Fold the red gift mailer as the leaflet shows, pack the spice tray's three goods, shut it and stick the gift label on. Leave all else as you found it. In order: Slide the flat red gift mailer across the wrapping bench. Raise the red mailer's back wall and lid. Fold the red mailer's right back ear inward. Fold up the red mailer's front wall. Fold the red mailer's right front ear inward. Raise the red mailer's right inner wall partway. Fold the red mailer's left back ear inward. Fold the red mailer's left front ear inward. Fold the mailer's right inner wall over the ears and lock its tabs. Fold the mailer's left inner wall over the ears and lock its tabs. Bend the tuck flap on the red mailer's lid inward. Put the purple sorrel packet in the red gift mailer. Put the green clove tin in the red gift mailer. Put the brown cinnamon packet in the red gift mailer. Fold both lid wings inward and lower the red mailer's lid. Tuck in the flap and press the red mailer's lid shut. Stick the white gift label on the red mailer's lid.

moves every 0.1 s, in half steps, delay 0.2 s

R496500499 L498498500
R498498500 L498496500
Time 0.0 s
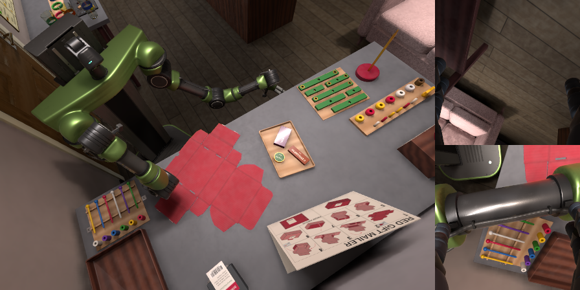C564 R378684333500600500581500441126t500425646i512574647m488574647e415709308 L561793474547588508428533561126t500575645i512426647m488426647e465765453

R498492500e500496500 L498490500e502492500
R498484500e500486500 L498480500e502482500
R496474499e500476500 L498470500e500472500
R496464499e500466500 L498460500e500462500
R496454499e500458500 L498452500e500452500
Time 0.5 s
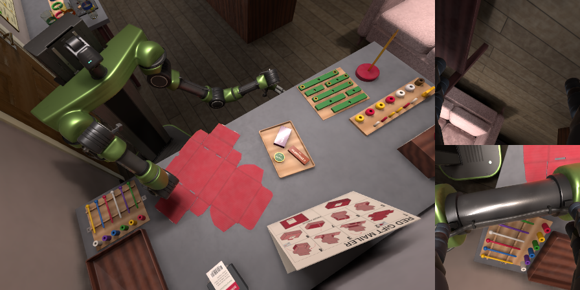C564 R378682333500600500581500441126t500425646i512574647m488574647e415708308 L561792474547588508428533561126t500575645i512426647m488426647e465764453

R496444499e500448500 L498444500e502444500
R496436499e500438500 L498434500e502440500
R496430501e500434500 L498428500e504438499
R498432502e502434500 L498428500e504438499
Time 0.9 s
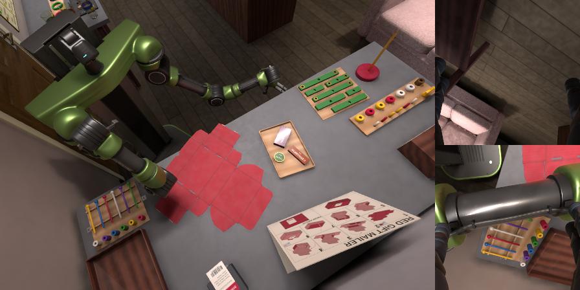C564 R378675333500600500581500441126t500425646i512574647m488574647e415702308 L561785474547588508428533561126t500575645i512426647m488426647e465758453

R498436500e500438500 L498432500e502440500
R498440500e500444500 L498438502e502440500
R496442499e500444500 L498440502e500440500
R496440499e500444500 L498438500e500440500
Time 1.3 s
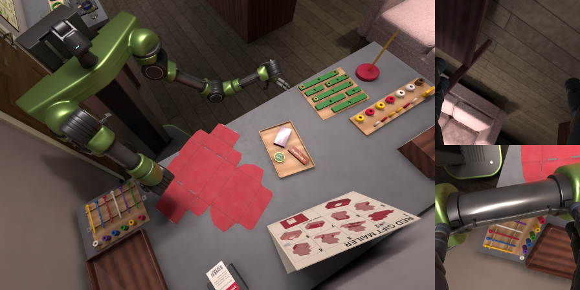C564 R378665333500600500581500441126t500425646i512574647m488574647e415691308 L561774474547588508428533561126t500575645i512426647m488426647e466748453

R496442499e500446500 L498440500e500440498
R496440499e500444500 L498438500e500440498
R496442499e500446500 L498440500e500440498
R496440499e500444500 L498438500e500440498
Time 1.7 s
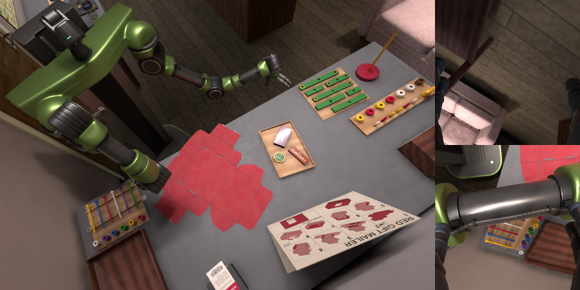C564 R378656333500600500581500441126t500425646i512574647m488574647e415682308 L561765474547588508428533561126t500575645i512426647m488426647e466739453

R496442499e500444500 L498440500e500440498
R498442500e500446500 L496440499e500440500
R498440500e500444500 L496438499e500440498
R498440502e500444500 L496438499e500440500
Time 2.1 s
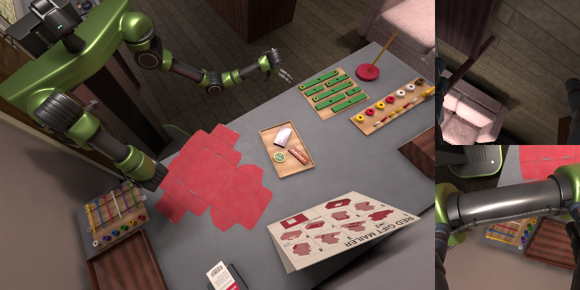C564 R378647333500600500581500441126t500425646i512574647m488574647e415673308 L561756474547588508428533561126t500575645i512426647m488426647e466730453

R496442501e500444500 L498438500e502440498
R496444501e500446500 L498440500e502440498
R496444499e500448500 L498442500e502440500
R496442499e500444500 L498438500e502440500
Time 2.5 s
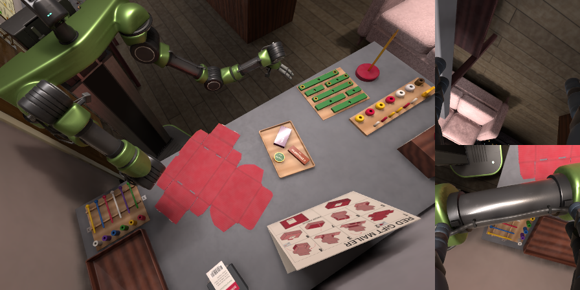C564 R378638333500600500581500441126t500425646i512574647m488574647e415664308 L561747474547588508428533561126t500575645i512426647m488426647e466722453

R496442499e500446500 L498440500e502440500
R496440499e500442500 L498438500e502440500
R496442499e500446500 L498440502e500440500
R496440499e500444500 L498438502e500440500
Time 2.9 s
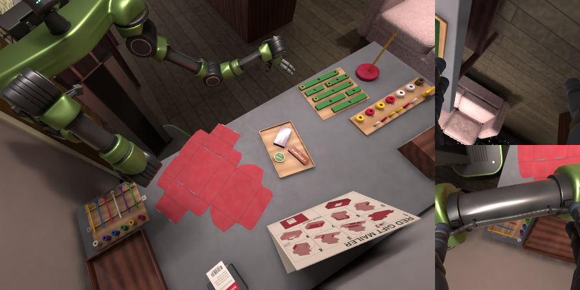C564 R378629333500600500581500441126t500425646i512574647m488574647e415656308 L561738474547588508428533561126t500575645i512426647m488426647e466713453

R496442499e500444500 L496438499e500440500
R496442499e500444500 L496440499e500440498
R496440499e500444500 L496438499e502440498
R496442499e500446500 L498440500e502440498
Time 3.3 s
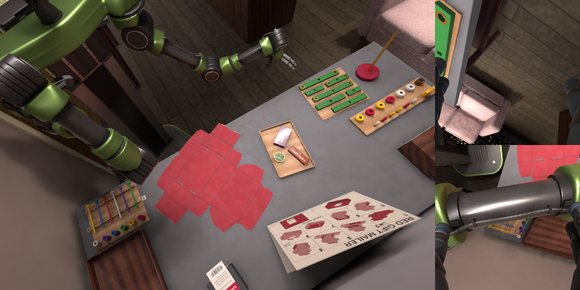C564 R378620333500600500581500441126t500425646i512574647m488574647e415647308 L561729474547588508428533561126t500575645i512426647m488426647e466704453

R496442499e500446500 L498440500e502440498
R496444499e500446500 L498440500e502440498
R496444499e500446500 L498442500e500440498
R496442501e500444500 L496440499e500440498
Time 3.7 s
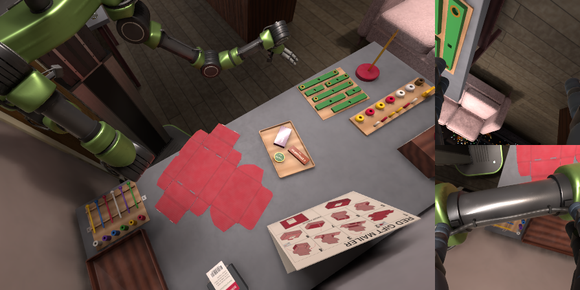C564 R378611333500600500581500441126t500425646i512574647m488574647e415638308 L561721474547588508428533561126t500575645i512426647m488426647e466695453

R496442501e500446502 L496440499e500440498
R496446501e500450502 L496444499e500440500
R496454499e498458502 L498452500e498444500
R496464499e498468502 L498462500e500454500
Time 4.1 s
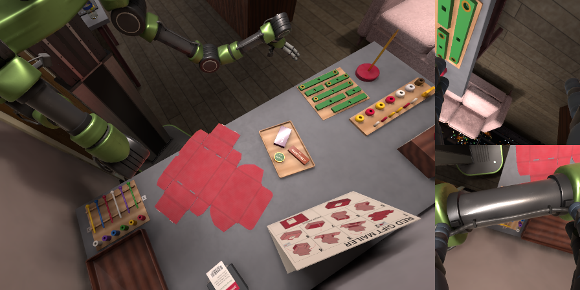C564 R378603333500600500581500441126t500425646i512574647m488574647e415629308 L561712474547588508428533561126t500575645i512426647m488426647e466686453

R496474499 L498472500e500468500
R496484499
L498488500
hold
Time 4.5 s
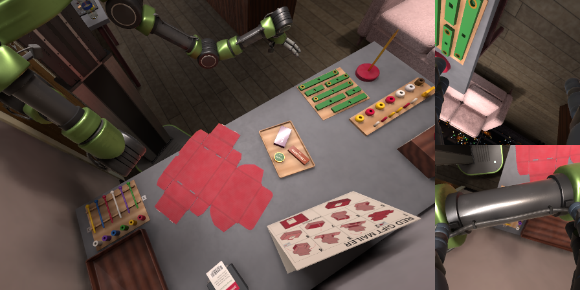C564 R378597333500600500581500441126t500425646i512574647m488574647e415623308 L561707474547588508428533561126t500575645i512426647m488426647e465679453

hold
hold
R496498499
hold
hold
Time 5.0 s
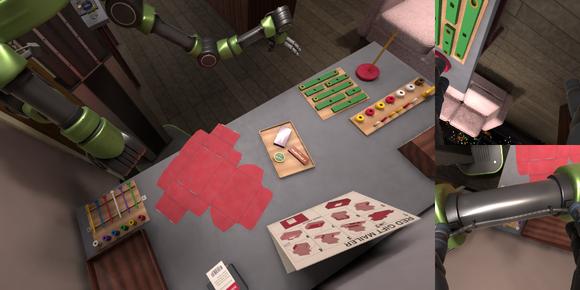C564 R378597333500600500581500441126t500425646i512574647m488574647e415622308 L561706474547588508428533561126t500575645i512426647m488426647e465678453

B498504497
B495512491
B492523482
B489533475
B485542469
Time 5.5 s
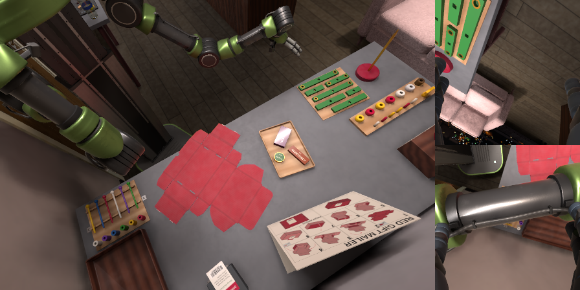C564 R377597335500600500580500440126t500425646i512574647m488574647e414622310 L563705473547588508429533562126t500575645i512426647m488426647e466678453

B482549464
B481555459
B480559455
B479562452
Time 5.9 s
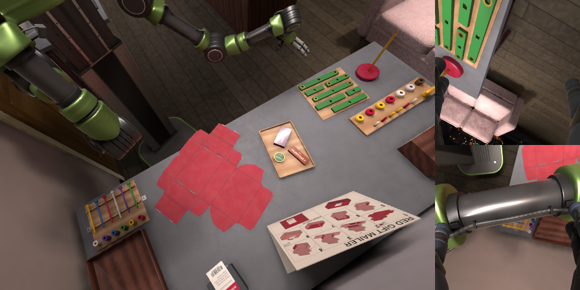C564 R375597352500600500574500433126t500425646i512574647m488574647e410622321 L573706472548588503435533568126t500575645i512426647m488426647e474678460

B479563451
B479563452
L498498502 B480561454
B481557457
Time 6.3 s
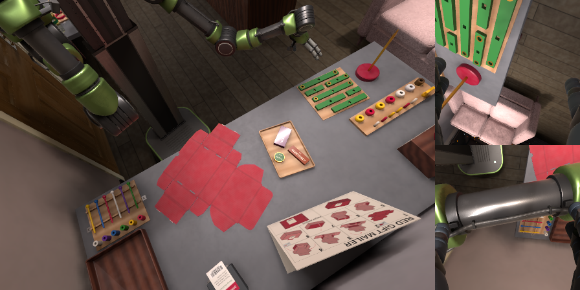C564 R376597376500600500564500423126t500425646i512574647m488574647e406622340 L588706467548588496445533577126t500575645i512426647m488426647e488678468

B482552460
B484545465
B486537471
B490528479
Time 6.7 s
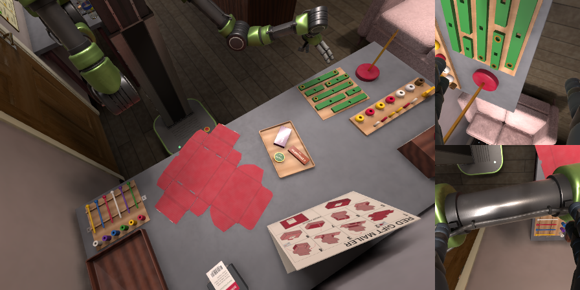C564 R379597397500600500554500416126t500425646i512574647m488574647e404622357 L601706461547588490455533583126t500575645i512426647m488426647e502678475

B493519486
B497509493
hold
hold
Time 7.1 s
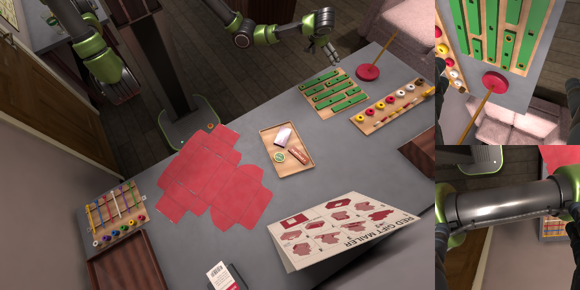C564 R381597406500600500549500413126t500425646i512574647m488574647e403622367 L606706458546588488460533585126t500575645i512426647m488426647e510678477

hold
hold
hold
hold
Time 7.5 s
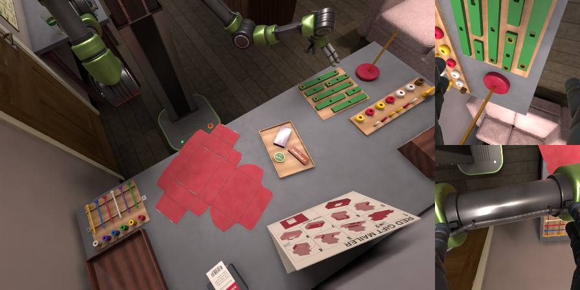C564 R380597405500600500549500413126t500425646i512574647m488574647e403622367 L606706457546588488460533585126t500575645i512426647m488426647e510678477

hold
hold
hold
hold
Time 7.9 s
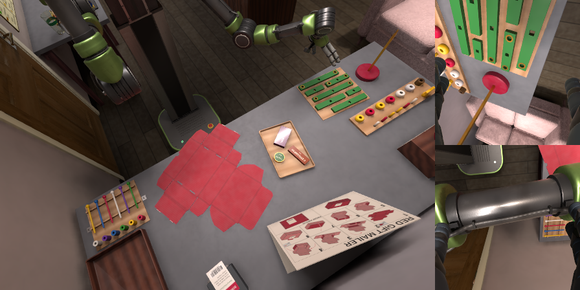C564 R381597406500600500549500413126t500425646i512574647m488574647e404622367 L606706458546588488460533585126t500575645i512426647m488426647e510678478

hold
hold
hold
R494500501502500502500
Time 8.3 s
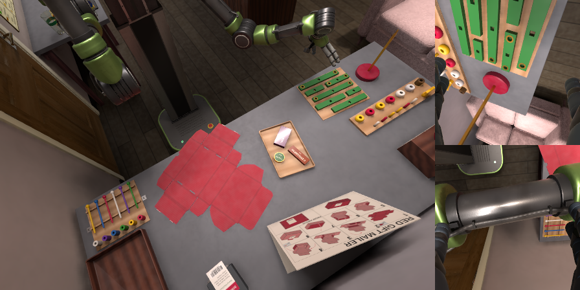C564 R381597406500600500549500413126t500425646i512574647m488574647e404622367 L606706457546588488460533585126t500575645i512426647m488426647e510678478

R487502501503502507500
R481504502504504511500
R474506505506506518500
R466506505508508526500
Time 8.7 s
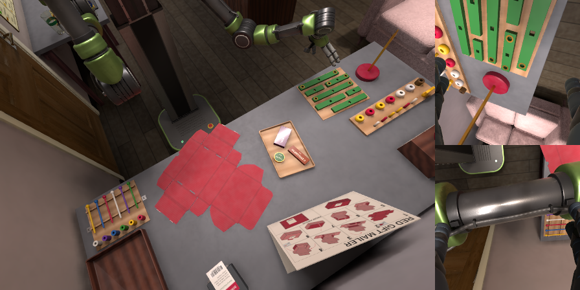C564 R380597406498600501549502413126t500425646i512574647m488574647e404622367 L606706457546588488460533585126t500575645i512426647m488426647e510678478

R456506505509508535500
R448504503509510543500
R440500501511510552500
R433494499511510562500
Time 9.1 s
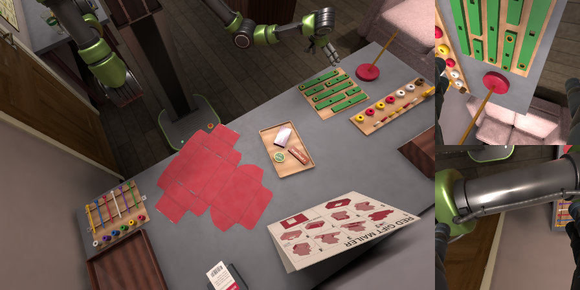C564 R375598406484599505544512411126t500425646i512574647m488574647e404626368 L606706457546588488460533585126t500575645i512426647m488426647e510678478

R427484496515508571500
R426474492520504578500
R433460487529500582500
R449446482548498580500
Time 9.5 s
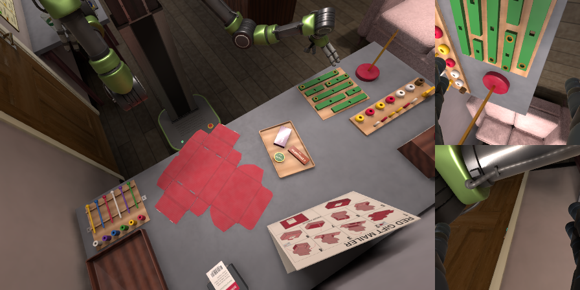C564 R365597406455588513533530410126t500425646i512574647m488574647e404636371 L606706457546588488460533585126t500575645i512426647m488426647e510678478

R472434477570498573500
R501426469594506564500
R530422456617518555500
R556422432632532550500
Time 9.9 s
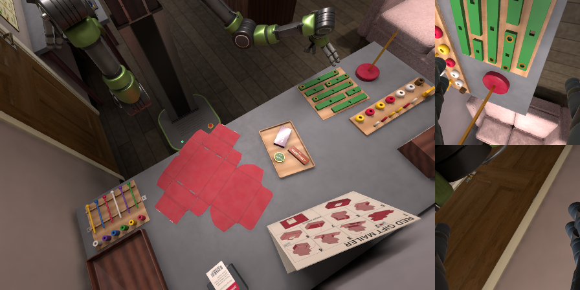C564 R357588404424557531514562423126t500425646i512574647m488574647e400651376 L606706458546588488460533585126t500575645i512426647m488426647e510678478

R581430403641546550500
R601448367646558551500
R616478327648568555500
R627522288649576560500
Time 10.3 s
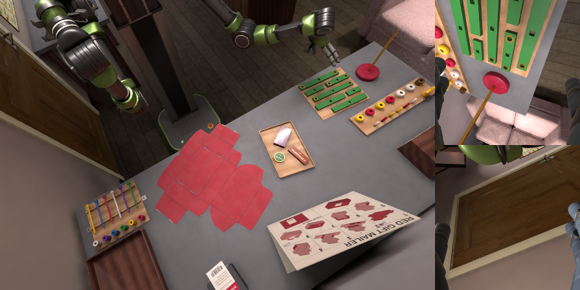C564 R366574395424501565484597480126t500425646i512574647m488574647e390668383 L606706457546588488460533585126t500575645i512426647m488426647e510678478

R631578252649580568500
R627654215651586576500
R600754178655590586500
R551848167650590589500
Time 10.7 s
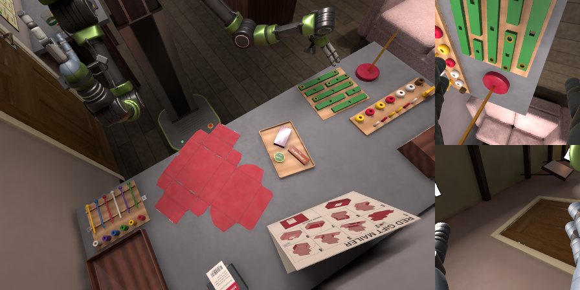C564 R387575363462429559464570561126t500425646i512574647m488574647e377685396 L606706457546588488460533585126t500575645i512426647m488426647e510678478

R492922193643582585500
R445964240636570579500
R435964285634550571500
R464898320627526557500
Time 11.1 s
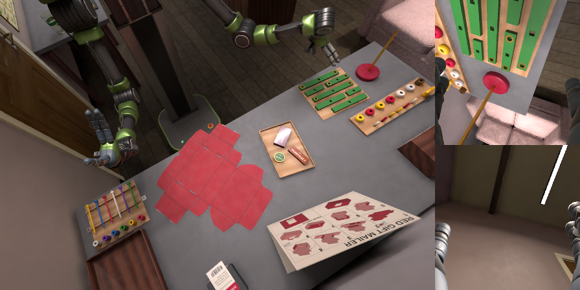C564 R397624312516402493490491599126t500425646i512574647m488574647e363697413 L606706457546588488460533585126t500575645i512426647m488426647e510678478

R509798346614506540500
R553700364601492524500
R579634382593486516500
R588602401587486513500
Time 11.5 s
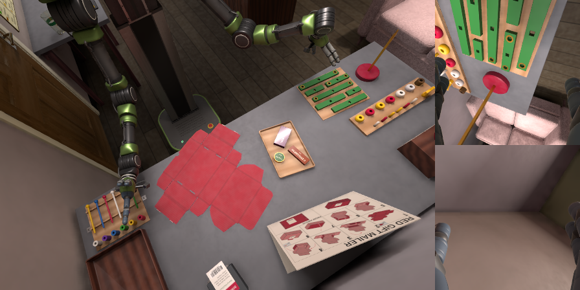C564 R394684282537434434515434574126t500425646i512574647m488574647e359699417 L606706458546588488460533585126t500575645i512426647m488426647e510678478

R587586423583486512500
R584576443579488513500
R580568460575488514500
R575562478573490514500
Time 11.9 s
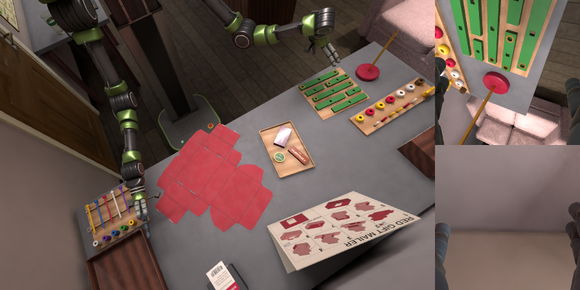C564 R407702266546472416516409539126t500425646i512574647m488574647e363694405 L606706457546588488460533585126t500575645i512426647m488426647e510678478

R570554491568492515500
R563546504566492517500
R556536514562492516500
R546528523558494517500
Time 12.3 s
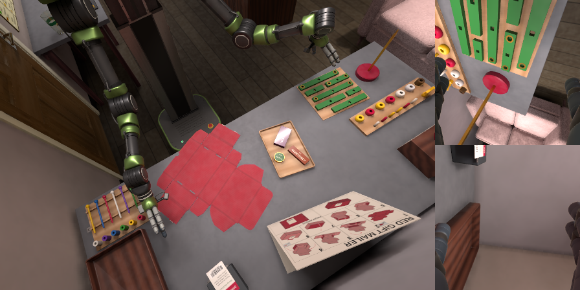C564 R419712262551507414522403505126t500425646i512574647m488574647e368687395 L606706457546588488460533585126t500575645i512426647m488426647e510678478

R541520529554496516500
R533514534550496515500
R529506535544496514500
R523504536540496513500
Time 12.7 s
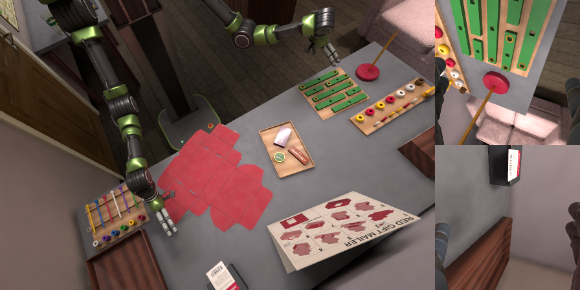C564 R427718265552537423530408476126t500425646i512574647m488574647e373680387 L606706457546588488460533585126t500575645i512426647m488426647e510678478

R519498535536496514500
R515496532532498513500
R512494529526498510500
R508494526521498509500
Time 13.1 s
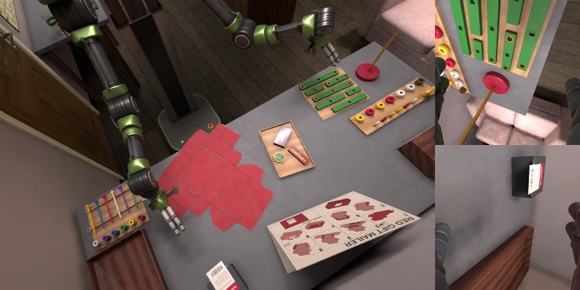C564 R431719271550556433537417458126t500425646i512574647m488574647e377674382 L606706457546588488460533585126t500575645i512426647m488426647e510678478

R505494522517498506500
hold
R500496510508500502500
R499498506504500501500
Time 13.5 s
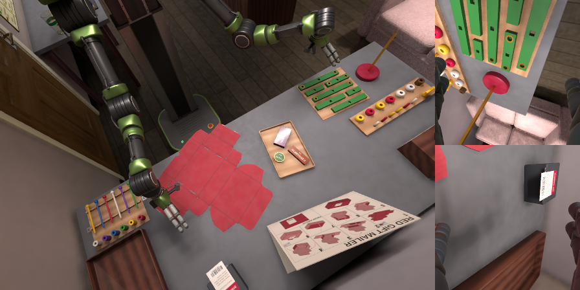C564 R433719275547565441542424450126t500425646i512574647m488574647e380670379 L606706457546588488460533585126t500575645i512426647m488426647e510678478

hold
R498498502
hold
hold
hold
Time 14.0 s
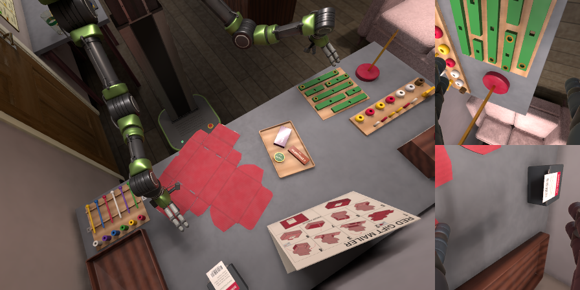C564 R433719275547567442542426448126t500425646i512574647m488574647e381669379 L606706457546588488460533585126t500575645i512426647m488426647e510678478

hold
hold
R495498503
R495496503
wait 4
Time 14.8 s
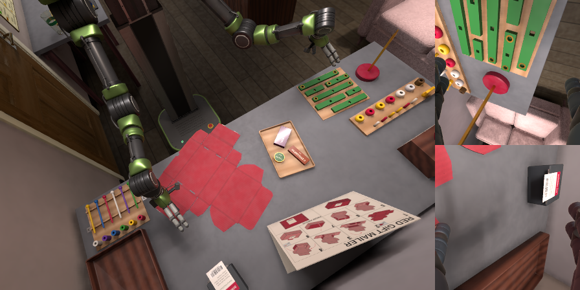C564 R433718275547567442542426448126t500425646i512574647m488574647e380670379 L606706457546588488460533585126t500575645i512426647m488426647e510678478

Lt500504498i500496498m500496498
Lt500513493i500487493m500487493
Lt500522486i500478487m500478487
Lt500523483i500476484m500476484
Lt500517487
hold
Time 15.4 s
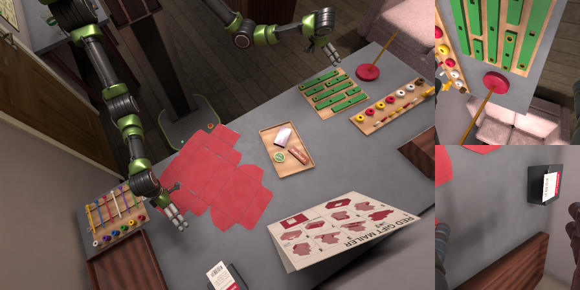C564 R433718275547567442542426448126t500425646i512574647m488574647e380670379 L606706457546588488460533585126t500587639i512415641m488415641e510678478

Li500496497m500496497
hold
Rt500503500i500497500m500497500 L494498499t500496503i500504503m500504503
R498502502t500512500i500489500m500489500 L477502485495506493500t500487509i500513508m500513508
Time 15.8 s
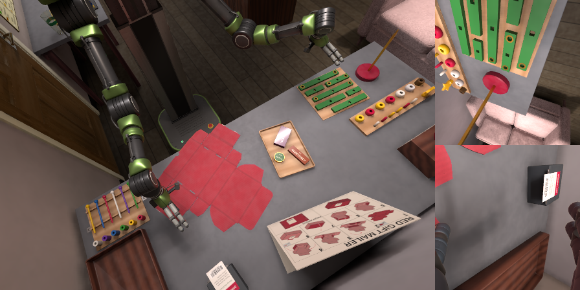C564 R433718275547567442542426448126t500425646i512574647m488574647e380670379 L606706457546588488460533585126t500603626i512398629m488398629e510678478

R498504502t500512500i500488500m500488500 L454508467493510486500t500487509i500513508m500513508
R496508501t500511499i500489499m500489499 L426514445485516482500t500489508i500511507m500511507
R496512501t500511499i500490499m500490499 L403518427482518482500t500490507i500510507m500510507
R495514503t500511500i500489500m500489500 L388522416477518483500t500487508i500513508m500513508
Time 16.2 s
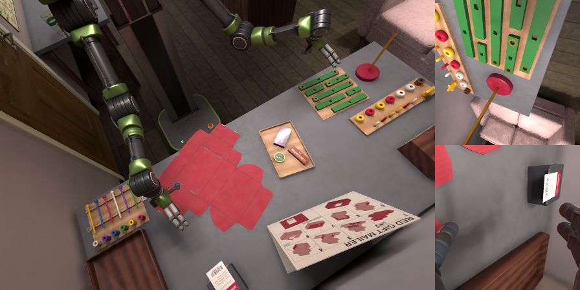C564 R433719275547567442542426448109t500436646i512562647m488562647e380670379 L603707455549586484463537586126t500592635i512409636m488409636e507680478

R495516503t500512500i500488500m500488500 L381524408477518485500t500487508i500513508m500513508
R497514503i500495500m500495500 L379524408476516489500t500488506i500513506m500513506
R498514502t500509500i500494500m500494500 L379526408475516492500t500489503i500512503m500512503
R498514502t500502500i500497500m500497500 L380526406474514498500t500489501i500511501m500511501
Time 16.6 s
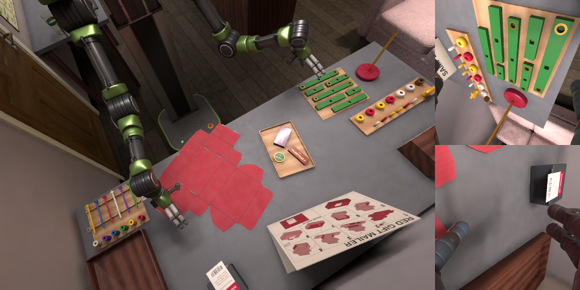C564 R432721276547567442542426448083t500449645i512550647m488550647e380670379 L587710441555578470475549584126t500578644i512422645m488422645e492691479

R498514502t500503500i500495500m500495500 L380526406475512503500t500488500i500512500m500512500
R498514502t500509499i500493500m500493500 L380524406476512507500t500489500i500511500m500511500
R500514502t500522497i500485499m500485499 L381524406477510509500t500489500i500512500m500512500
R500516502t500504500i500497500m500497500 L381524406479510512500t500489500i500512500m500512500
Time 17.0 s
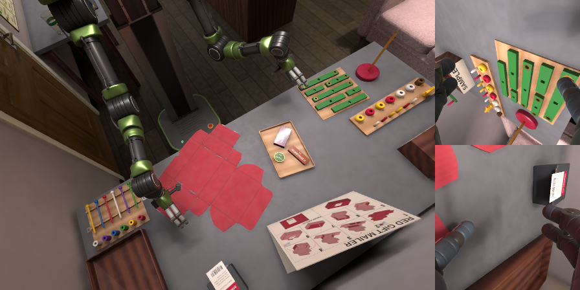C564 R432724275547567442542426448074t500454645i512545647m488545647e380670379 L569714426553573457482560578109t500564646i512438647m488438647e478697481

R499516504t500493501i500503500m500503500 L381526406480510514500t500489500i500512500m500512500
R497514503 L381524406482510515500t500489500i500511500m500511500
R497514503 L381524406484510517500t500497500i500503500m500503500
R497514503 L381524406486510517500t500486499i500511500m500511500
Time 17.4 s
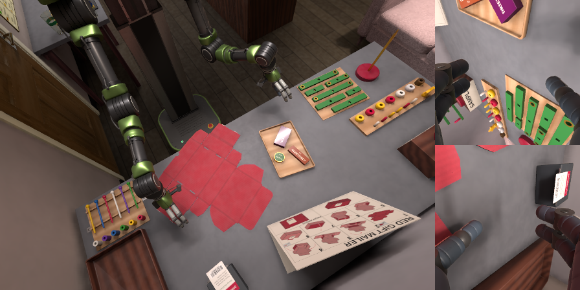C564 R432726275547567442542426448063t500460645i512541646m488541646e380669379 L551718411547570447482567572082t500551646i512452647m488452647e469699482

R500512502 L381524406490510518500t500499500i500501500m500501500
R500510502 L382526404492510517500t500487499i500511499m500511499
R500508502 L382524404494510517500t500503500i500498500m500498500
L384524405495510515500
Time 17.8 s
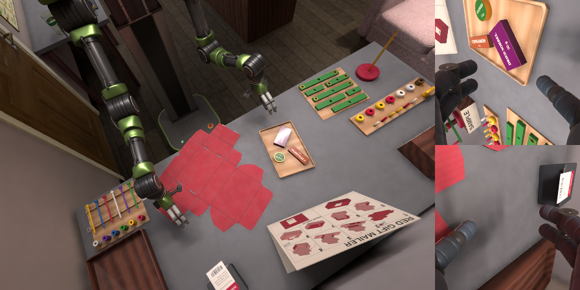C564 R432728276547567442542426448070t500456646i512543646m488543646e380669379 L533722397538570440479570569066t500542646i512459647m488459647e464700482

L383524407493510515500
L388524412490510510500
L395522417488510508500
L411518431489508504500
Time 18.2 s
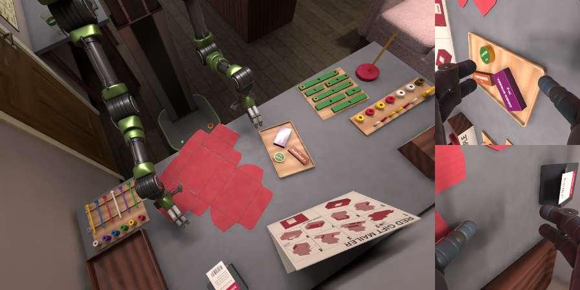C564 R432730275547567442542426448070t500456646i512543646m488543646e380669378 L515726381530571436477570567069t500544645i512458647m488458647e462700478

L428514445489506504500
L452508465
L473504482
L489500494498502502500
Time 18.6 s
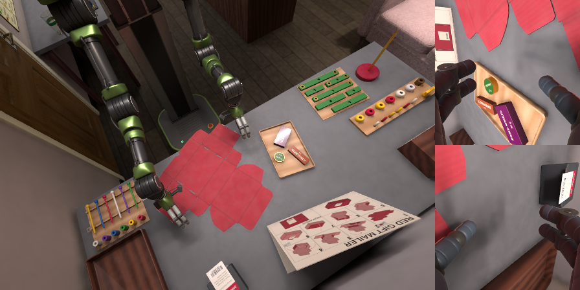C564 R432730275547567442542426448070t500456646i512543646m488543646e380669378 L501729370526568431478573564070t500544645i512457647m488457647e460700475

hold
hold
hold
hold
